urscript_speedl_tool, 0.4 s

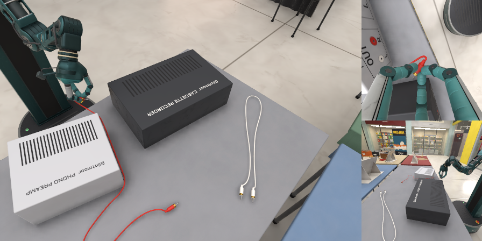R -339 655 609, 2 100 -3, 18 3 98, 5, tips 0 -17 152, 6 4 148, -6 4 148. Base. Camera 1563, 4 79 61, 100 -6 0

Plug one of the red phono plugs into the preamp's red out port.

speedl(in_tool([-0.049, -0.029, 0.161, -0.06, 0.04, 0.52]), a=5)
rq_move(205)
set_thumb([0.000, 0.000, 0.000])
set_index([0.000, 0.000, 0.000])
set_middle([0.000, 0.000, 0.000])
set_base([0.000, 0.000, 0.000])
